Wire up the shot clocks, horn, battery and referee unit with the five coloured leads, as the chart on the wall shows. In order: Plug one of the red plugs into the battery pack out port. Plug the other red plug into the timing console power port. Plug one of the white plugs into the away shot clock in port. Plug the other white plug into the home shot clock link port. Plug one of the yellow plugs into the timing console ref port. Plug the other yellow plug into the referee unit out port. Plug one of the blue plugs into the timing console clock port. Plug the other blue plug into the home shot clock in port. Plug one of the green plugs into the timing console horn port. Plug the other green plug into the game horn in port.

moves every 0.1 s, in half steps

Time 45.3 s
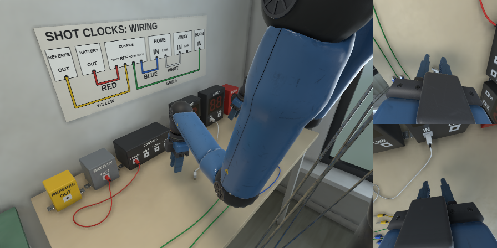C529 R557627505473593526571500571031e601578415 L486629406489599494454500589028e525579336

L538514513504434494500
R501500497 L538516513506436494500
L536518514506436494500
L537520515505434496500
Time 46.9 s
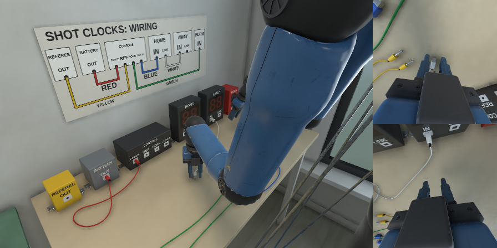C529 R557627505474593526571500571031e601578415 L504647414500600500400500501028e527579338

L498538501
L500526500
L500514500
hold
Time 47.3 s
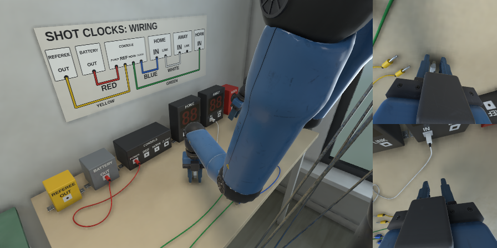C529 R557627505474593526571500571031e601578415 L503652414500600500400500502028e527579339

hold
L499498498500500500472
hold
L500500500
hold
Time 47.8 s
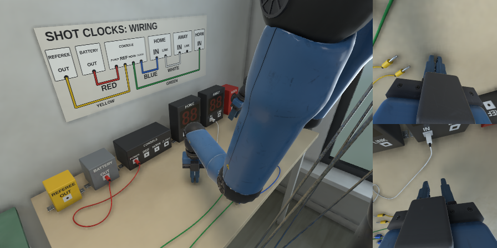C529 R557627505474593526571500571031e601578415 L503652414500600500400500502008e527579339

hold
hold
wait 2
L501486504
L501470508500504500500
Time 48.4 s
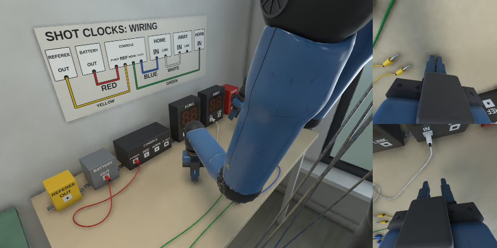C529 R557627505474593526571500571031e601578415 L504650414500600500400500503007e527579339

L494456515502518506500
L487446519502534512500
L482452521503548516500
L480464521506556517500
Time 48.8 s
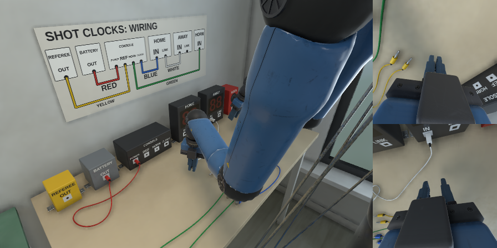C529 R557627505474593526571500571031e601578415 L500639419491600504406490532007e527578340

L480468521508560518500
L480470521510560518500
L480472521512560517500
R497498499 L480474523513560515500
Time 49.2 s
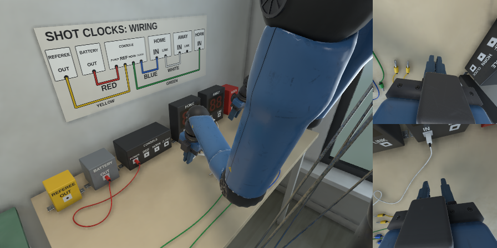C529 R557627505474593526571500571031e601578415 L496633424482597518432475569007e528579337

R490498489499500503500 L483480525517560513500
R477498474494500506500 L485484526518560511500
R456496449487500513500 L485490524520560508500
R437492428483500518503 L487496523519560506500
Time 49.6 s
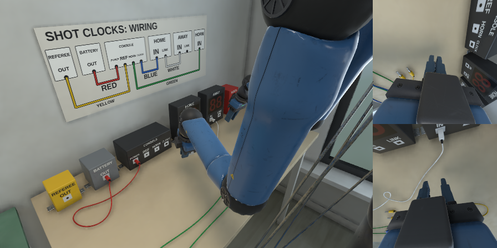C529 R550627497467592520571510570031e601579413 L492630429488592539472460587007e528580332

R423492413480500521500 L488500523521560506500
R417492407476500524500 L488504523522562503500
R416492403475498525500 L490510522521562500500
R415494401475498525500 L490514522520560498500
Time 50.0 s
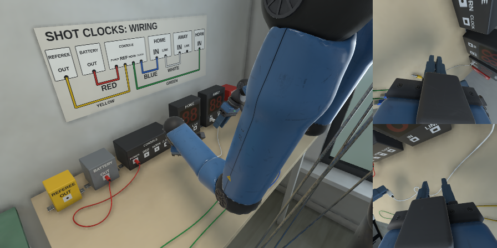C529 R532625476451587504566535566034e602580406 L490632434509584554514446583007e525580333

R414496404475500525500 L492518520520560496500
R414498404475500525500 L494518519518560492500
R414500404475500527500 L495518516518558490500
R417502405475500527500 L494516513516554491500
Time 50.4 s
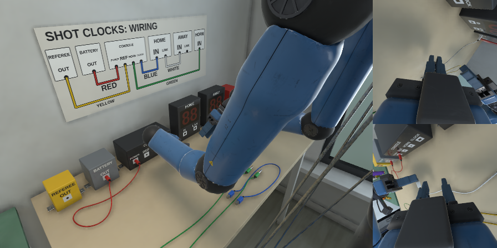C529 R512625454435575488558558557034e603581401 L488636438539574554543433561007e514576343

R423506412478500522500 L494510508511540494500
R430514422483500518500 L497504505505526496500
R445528440489500512500
R460538456496500506500
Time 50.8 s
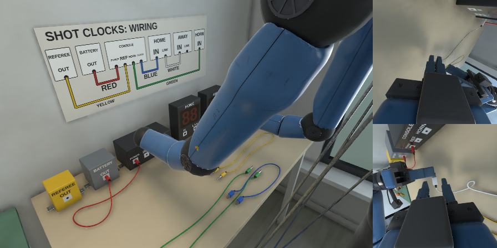C529 R498630439428566480551570550034e602581399 L488637440550571550550430550007e506570351

R471538469 L501500497500500500500
R478532478
R482524483
R487518487500500500466
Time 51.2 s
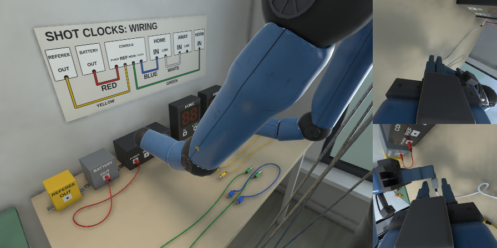C529 R493636433427566480550570550034e600581400 L488637439550571550550429550007e506570351

R494510494
R499504498 L500500500
hold
hold
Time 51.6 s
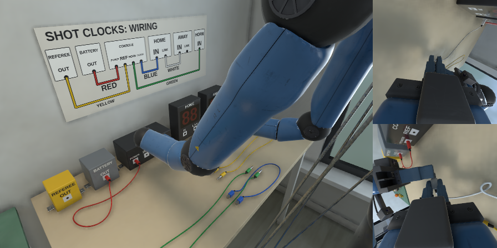C529 R493637433427566480550570550015e600581400 L488637439550571550550429550007e506570351

hold
hold
hold
L500498500500500500517
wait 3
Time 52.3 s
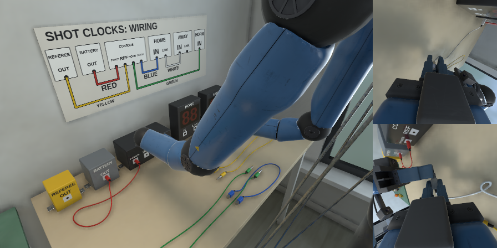C529 R493637433427566480550570550015e600581400 L488637439550571550550429550022e506570351

hold
hold
L497496497
L490486489
L479474475499500503500
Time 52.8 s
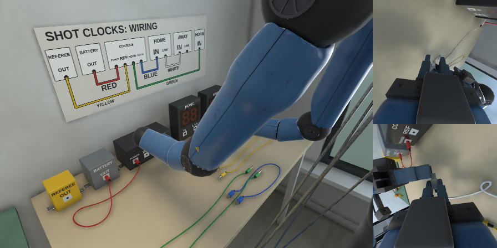C529 R493638433427566480550570550015e600581400 L487636438550571550550429550024e506571350

R499498498 L466458461496498508500
R500496506503500497500 L460462442490496520505
R504490520508500493500 L458480423478494537500
R507482540516500484500 L460492414472492549507
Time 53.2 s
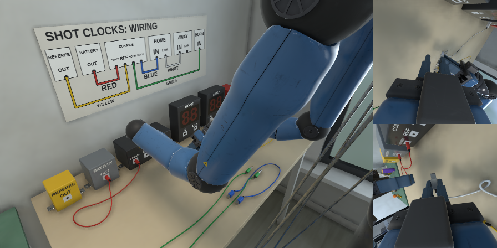C529 R493637435429568482552568552015e599581400 L478629426536582544559443558024e511575341

R512472568527500472500 L461494412469490554500
R518474593536500463500 L461494414472492555500
R520488607543500457500 L461494420473496553500
R521506609543500457500 L468496435476498543500
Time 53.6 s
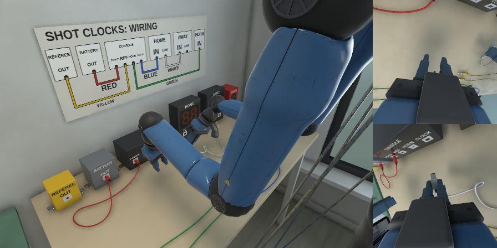C529 R497632454449586502565537566015e592579406 L469627407496597526570484570031e522580330

R519522603541502459500 L477496455485498530500
R516528583533502466500 L486498475491500518500
R512520555522500478500
R507510529513500487500
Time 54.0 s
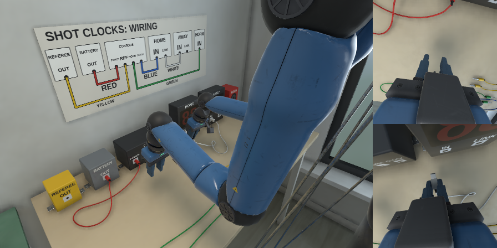C529 R500637472471593524571504571015e582575412 L466627400482597518571500571031e526581327

R503504510506500494500 L502500499
hold
hold
hold
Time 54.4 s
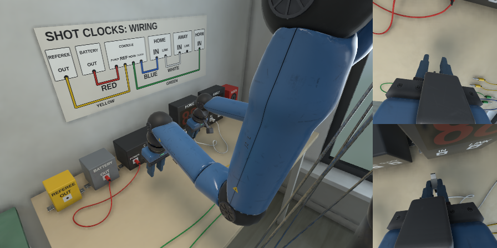C529 R501637473474593527571500571015e581575412 L466627400482597518571500571031e526581327

R508502510
R518506524
R534508541
R546512557
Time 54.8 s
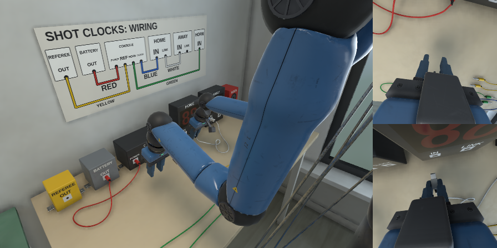C529 R505639479474593527571500571015e583575414 L466627400482597518571500571031e526581327

R551514566
R549514566
R537512562
R521512552
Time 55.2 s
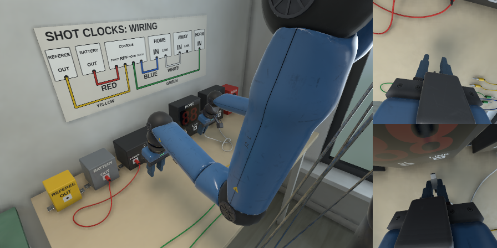C529 R514642491474593526571500571015e584574420 L466627400482597518571500570031e526581327

R500510540
R483506526
R481500519
R482498516
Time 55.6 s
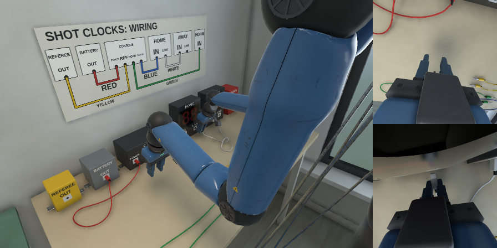C529 R513644500474593527571500571015e580570426 L466627400482597518571500571031e526581327

R486498515
R487498513
R483494518501500502500
R480490521
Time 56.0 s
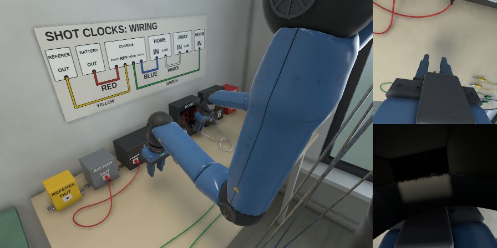C529 R510644502475593525571500571015e576566430 L466627400482597518571500570031e526581327

R481490519
hold
R490494509
R497498503
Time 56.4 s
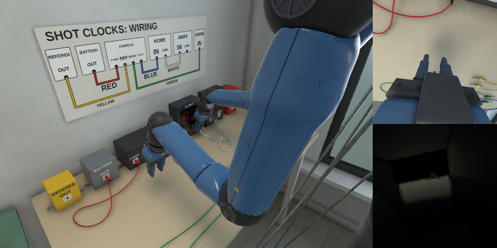C529 R510644503475593525571500571015e575565431 L466627400482597518571500570031e526581327

R498498501
hold
hold
R498498501501500502516
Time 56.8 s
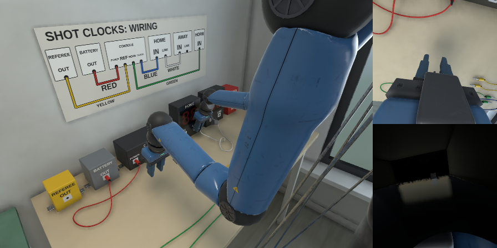C529 R510644503474593526571500571015e576566431 L466627400482597518571500571031e526581327

hold
hold
hold
hold
hold
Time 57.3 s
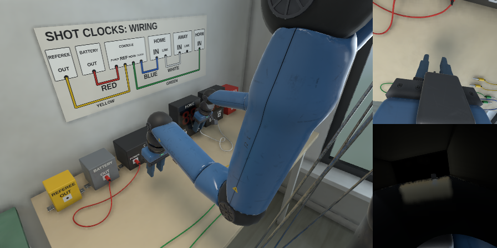C529 R509644503473593526571500571031e576566430 L466627400482597518571500571031e526581327

R502494499 L508498504500494500500
R505482496 L518498509501486502500
R514468485 L537500517501474502500
R527452472 L560500531503456501500
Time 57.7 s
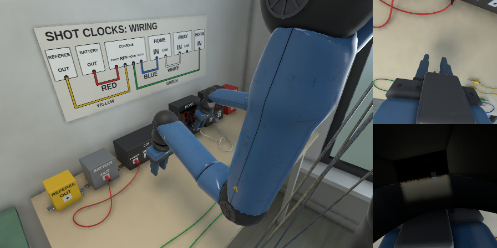C529 R511640502473593526571500571031e579569428 L470627402479596516562500578031e527581327

R548448461 L578498538503444503500
R572456451 L585498542502440506500
R589470463 L588502543502436506500
R601482494 L588508545501436504500
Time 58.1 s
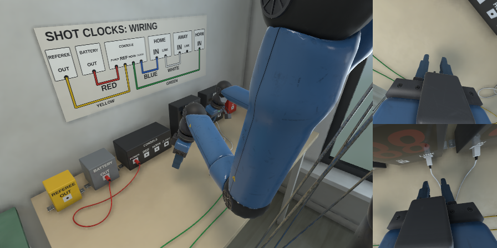C529 R526630493473592527571500571031e592577415 L489627412470595506521500598031e529580332

R600492518 L588514545501436504500
R592496525 L588518545501434504500
R572496521 L588524543499436504500
R546498512 L590530542499436503500
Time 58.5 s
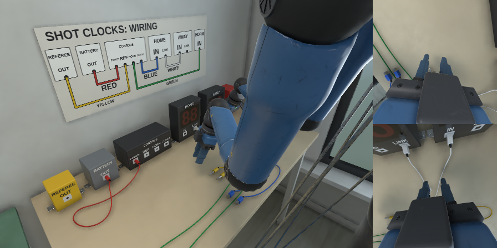C529 R545628497473593526571501571031e600579412 L509631422467594490472500596031e532576347

R525498507 L589530540499438503500
L584530538499440503500
L567524531501452502500
L544516519500468500500
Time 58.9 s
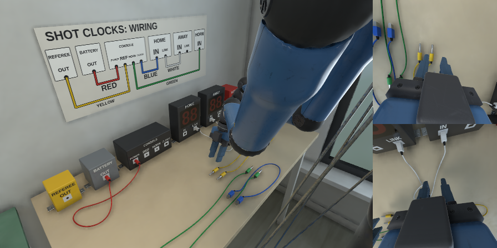C529 R549628498473593526571500571031e600579411 L527638430472593475434500575031e537567366

R500500500 L525510511500482500500
L509502503
hold
hold
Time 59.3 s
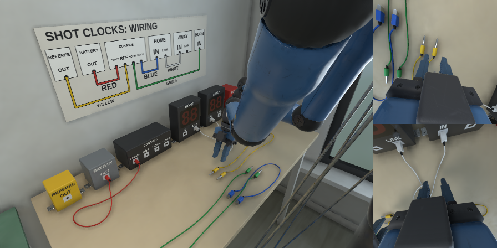C529 R549628498473593526571500571031e600579411 L530639432473593473428500570031e539564370

hold
hold
hold
L501500502
hold
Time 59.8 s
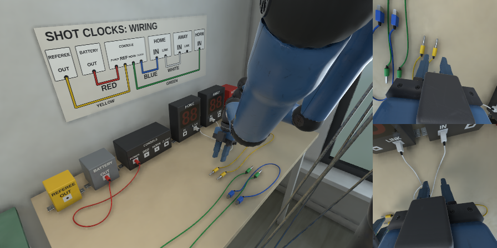C529 R549628498473593526571500571031e600579411 L530639432474593473428500570031e539564370

L500500500
hold
hold
L494512496
L491528490
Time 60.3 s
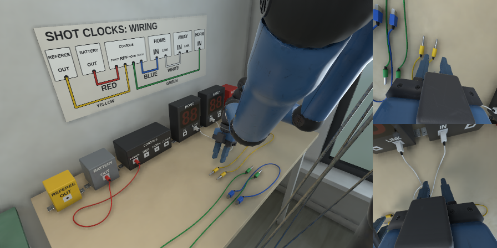C529 R549628498473593526571500571031e600579411 L529641431474593473428500570031e538564370

L487542487500502500500
L487548487
L493540492
L497526497
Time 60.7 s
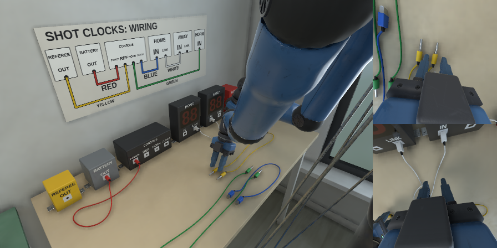C529 R549628498473593526571500571031e600579411 L527650429473593473429500570031e538563372

L500512500
hold
L500500500
L500500500500500500469
hold
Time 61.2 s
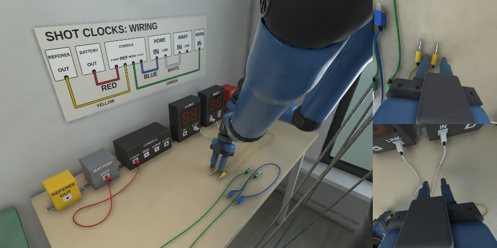C529 R549628498473593526571500571031e600579411 L527651429473593473429500570031e538562373

hold
hold
hold
hold
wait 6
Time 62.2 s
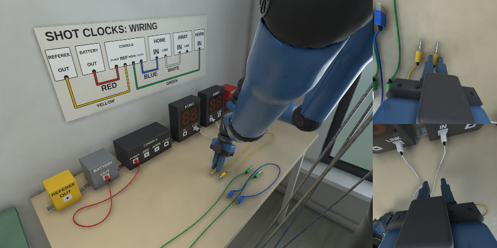C529 R549628498473593526571500571031e600579411 L527651429473593473429500570012e538562373

L502486499
L501472504500504500500
L487454506500514500500
L466440505500528500500
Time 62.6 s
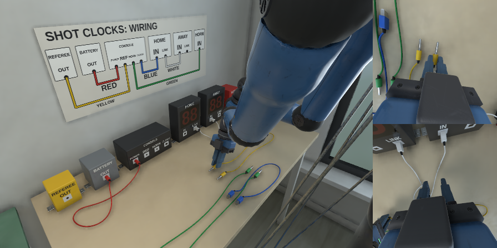C529 R549628498473593526571500571031e600579411 L526645430472593475433500574012e537565369

L438442503500542500500
L418452501498554501500
L412458501498560501500
L410462502500562500500
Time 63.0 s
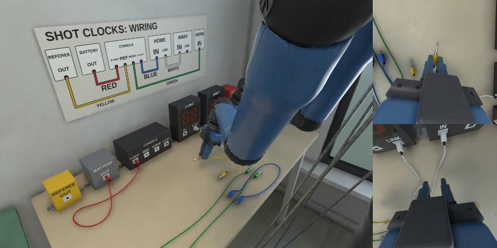C529 R549628498473593526571500571031e600579412 L510634431466593487466500594012e533571358

L412472501501562502500
L414482501501560502500
L415494503501560502500
L415504503501560502500
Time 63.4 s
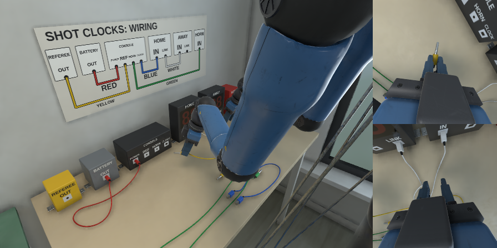C529 R549628498473593526571500571031e600579412 L491630431463593505512500599012e527575350

L416514502501560502500
L419520503500560500500
L423524502500558500500
L431524501501552502500
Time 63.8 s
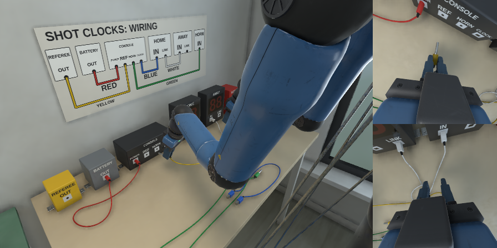C529 R549628498473593526571500571031e600579411 L474633431468593519550500587012e521576346

L451518499501538502500
L470510499500524500500
L485502501
L498500501500502500500
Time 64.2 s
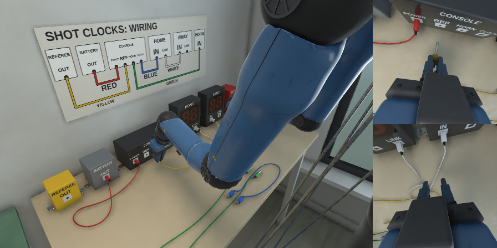C529 R549628498473593526571500571031e600579411 L464637431474593526570500571012e518575346

hold
hold
L494510506
L487522513
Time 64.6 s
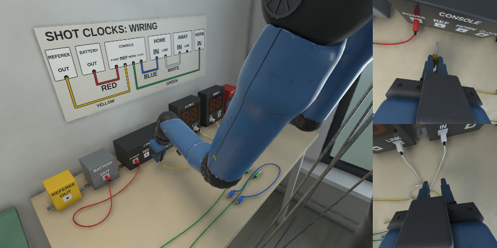C529 R549628498473593526571500571031e600579411 L464638432474593526571500571012e518575347

L477526520
L471524528
L475514527
L480504521
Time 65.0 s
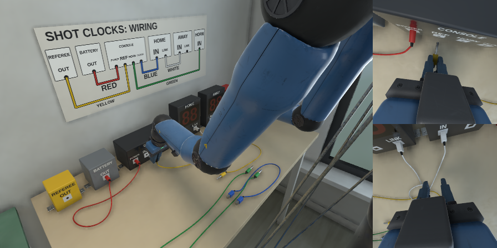C529 R549628498473593526571500571031e600579411 L458643437474593526570500571012e513571354

L482498516
L484498516
L484498516
L482498516
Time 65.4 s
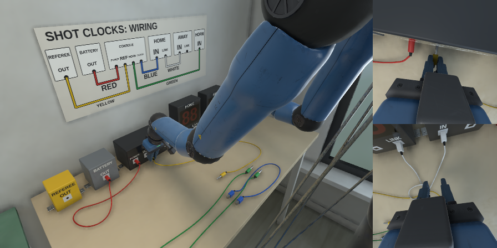C529 R549628498473593526571500571031e600579411 L455643441474593526570500571012e509567359

L483498518
L481498519
L478492522
L471488528
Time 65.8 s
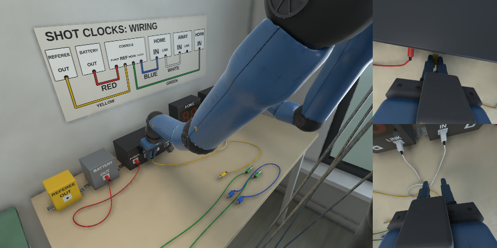C529 R549628498473593527571500571031e601579411 L453643443475594525570500571012e506563364

L476490524
hold
L492494509
L497498503
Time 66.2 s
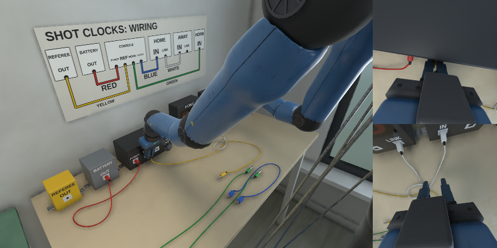C529 R549628498473593526571500571031e600579411 L451643444476594524570500571012e505562365

L499498503
hold
hold
hold
L500500500500500500500
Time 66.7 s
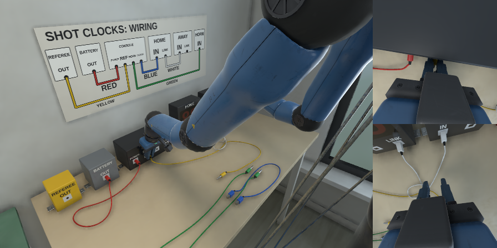C529 R549628498473593526571500571031e600579412 L451643444474593526570500571012e505563364

hold
hold
hold
L500500500500500500519
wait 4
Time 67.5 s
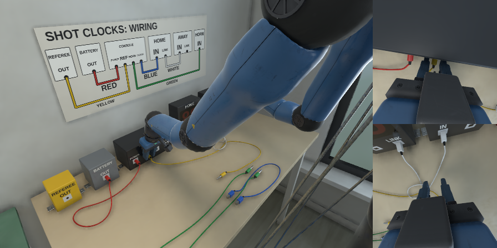C529 R549628498473593526571500571031e600579411 L451643445474593526570500571031e505563364

hold
L502498499
R504498505 L503488497
R510498511 L504476494501500502500
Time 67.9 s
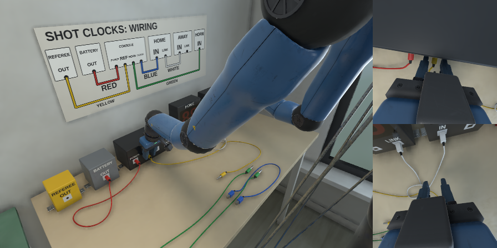C529 R549628499473593526571500571031e600579412 L452641444474593526570500571031e506564363

R521500520 L517460482
R530500528 L535446465
R528498527 L559448454500492500500
R520498517 L581460446500480500500
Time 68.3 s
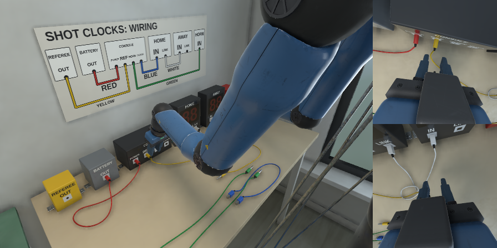C529 R555628505473593526571500571031e601578415 L462631436472593525567500574031e514572352

R511498507 L595476456500464500500
L600486472500448500500
R501500502 L599492482499440498500
L599496487499436498500
